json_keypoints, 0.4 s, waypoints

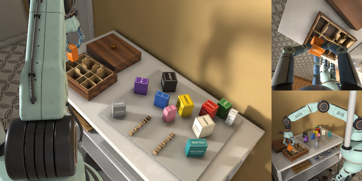R 373 546 158, 0 -1 -100, 12 -99 1, 34, tips 0 -25 146, 22 12 146, -22 13 146. Base. Camera -77 -302 824, 51 49 -71, 73 -68 5
{"arm": {"points": [373.4, 547.3, 277.7, 369.9, 573.2, 157.5, 376.4, 519.4, 157.9], "thumb": [0.0, -25.0, 145.6], "index": [21.5, 11.8, 146.2], "middle": [-22.5, 12.8, 145.8]}, "base": [0.0, 0.0, 0.000]}

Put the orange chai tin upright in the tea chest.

{"arm": {"points": [373.4, 554.6, 263.4, 371.4, 574.3, 143.5, 375.7, 535.1, 143.4], "thumb": [0.0, -14.5, 141.5], "index": [4.5, 5.8, 139.2], "middle": [-5.9, 6.0, 138.8]}}
